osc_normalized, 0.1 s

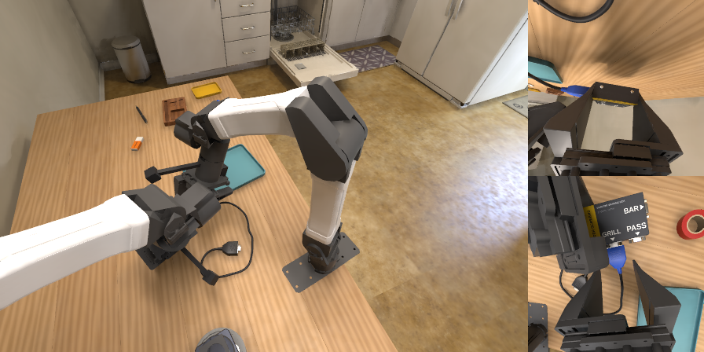R 299 -55 106, -9 43 -90, 97 26 2, 54. L 251 10 72, 63 20 -75, -27 96 3, 65. Camera -94 -40 641, 55 -33 -76, -51 -86 0

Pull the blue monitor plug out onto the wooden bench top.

[-0.009, 0.024, -0.057, 0.001, 0.005, 0.005, -0.44, 0.000, 0.000, 0.000, 0.000, 0.000, 0.000, -0.46]
